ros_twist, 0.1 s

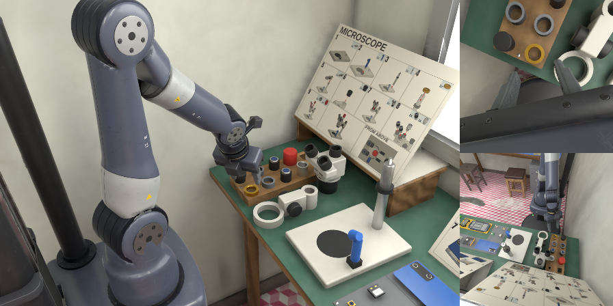R 381 134 105, 31 23 -92, 62 -78 1, 54. Base. Camera -2 -611 766, 34 75 -57, 89 -45 -6

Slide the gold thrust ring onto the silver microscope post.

twist: {linear: {x: 0.031, y: 0.038, z: -0.063}, angular: {x: 0.00, y: 0.00, z: 0.00}}
gripper: {position: 0.054}
cmd_vel: {linear: {x: 0.000, y: 0.000}, angular: {z: 0.00}}
